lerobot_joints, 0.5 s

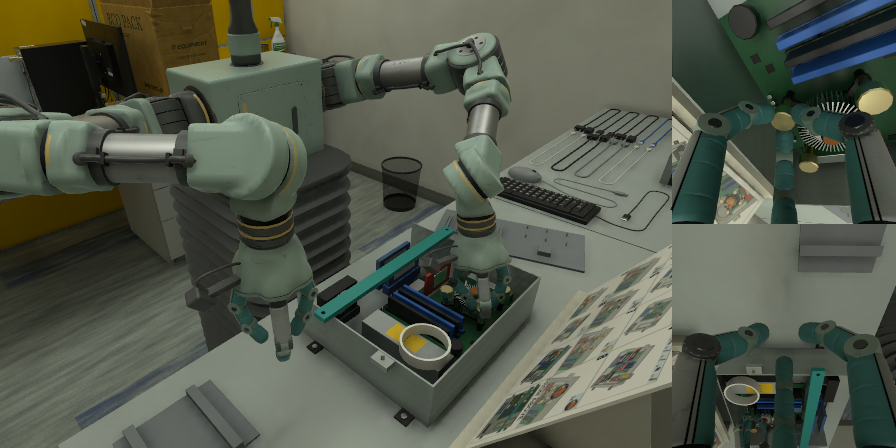R joints 115 51 -109 101 -109 106 42, 491 -303 187, 0 0 -100, -87 49 0, 32, tips 0 -24 147, 21 12 147, -21 12 147. L joints 106 12 -124 85 -103 69 -122, 584 59 66, 21 3 -98, -97 -11 -21, 18, tips 0 16 145, 14 -10 146, -15 -8 147. Torso joints 314. Base. Camera 833 -525 587, -62 59 -51, 70 72 -2
{"right_j1.pos": 114.7, "right_j2.pos": 51.2, "right_j3.pos": -109.4, "right_j4.pos": 100.5, "right_j5.pos": -108.7, "right_j6.pos": 105.8, "right_j7.pos": 42.2, "right_grip.pos": 23, "right_thumb_x.pos": 0.0, "right_thumb_y.pos": -24.2, "right_thumb_z.pos": 146.8, "right_index_x.pos": 20.9, "right_index_y.pos": 11.9, "right_index_z.pos": 146.9, "right_middle_x.pos": -20.9, "right_middle_y.pos": 12.4, "right_middle_z.pos": 146.9, "left_j1.pos": 106.0, "left_j2.pos": 11.7, "left_j3.pos": -123.7, "left_j4.pos": 85.3, "left_j5.pos": -102.6, "left_j6.pos": 69.5, "left_j7.pos": -122.2, "left_grip.pos": 13, "left_thumb_x.pos": 0.0, "left_thumb_y.pos": 15.7, "left_thumb_z.pos": 145.2, "left_index_x.pos": 14.5, "left_index_y.pos": -10.0, "left_index_z.pos": 145.9, "left_middle_x.pos": -15.4, "left_middle_y.pos": -8.2, "left_middle_z.pos": 146.8, "t1.pos": 313.8, "forward.pos": 0.0, "left.pos": 0.0, "turn_left.pos": 0.0}

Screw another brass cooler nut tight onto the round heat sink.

{"right_j1.pos": 114.7, "right_j2.pos": 51.2, "right_j3.pos": -109.4, "right_j4.pos": 100.5, "right_j5.pos": -108.7, "right_j6.pos": 105.8, "right_j7.pos": 42.2, "right_grip.pos": 23, "right_thumb_x.pos": 0.0, "right_thumb_y.pos": -24.4, "right_thumb_z.pos": 147.2, "right_index_x.pos": 20.9, "right_index_y.pos": 11.8, "right_index_z.pos": 146.9, "right_middle_x.pos": -20.5, "right_middle_y.pos": 12.3, "right_middle_z.pos": 146.8, "left_j1.pos": 106.0, "left_j2.pos": 11.6, "left_j3.pos": -123.8, "left_j4.pos": 85.4, "left_j5.pos": -103.1, "left_j6.pos": 69.3, "left_j7.pos": -121.6, "left_grip.pos": 16, "left_thumb_x.pos": 0.0, "left_thumb_y.pos": 19.4, "left_thumb_z.pos": 145.4, "left_index_x.pos": 16.9, "left_index_y.pos": -11.6, "left_index_z.pos": 146.2, "left_middle_x.pos": -18.1, "left_middle_y.pos": -10.1, "left_middle_z.pos": 147.2, "t1.pos": 313.8, "forward.pos": 0.0, "left.pos": -0.2, "turn_left.pos": 0.0}
